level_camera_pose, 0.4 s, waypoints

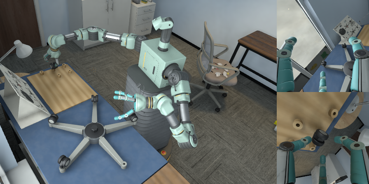R -539 1050 1459, -25 92 29, -62 -38 68, 68, tips 0 -42 147, 37 21 146, -37 21 146. L -12 805 812, -100 8 -5, -5 4 100, 142, tips 0 82 147, 71 -41 147, -71 -41 147. Base. Camera 1172, 8 66 75, 99 -12 0
R365762615475592529438462568068t500500500i500500500m500500500 L497701453400508495495504600142t500500500i500500500m500500500 B500500500

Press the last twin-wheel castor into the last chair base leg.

R365775615475593528438462569068t500499499m499500500
